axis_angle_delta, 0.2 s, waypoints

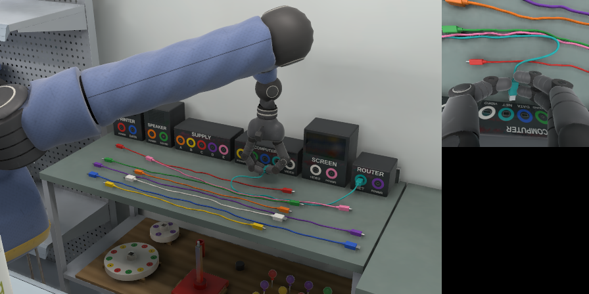R 816 -294 39, -6 0 -100, -27 96 2, 5, tips 0 -18 160, 15 6 161, -15 13 163. Base. Camera -395 -1182 824, 68 60 -42, 65 -76 -2

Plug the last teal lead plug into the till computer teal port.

position: 0.3 1.1 -1.7; rotation: 0.01 -1.00 0.00 3.1; gripper: 0.0; thumb: 0.0 2.0 -1.3; index: 0.0 -1.8 -1.1; middle: 0.0 -1.9 -1.2
base: 0.0 0.0 0.0
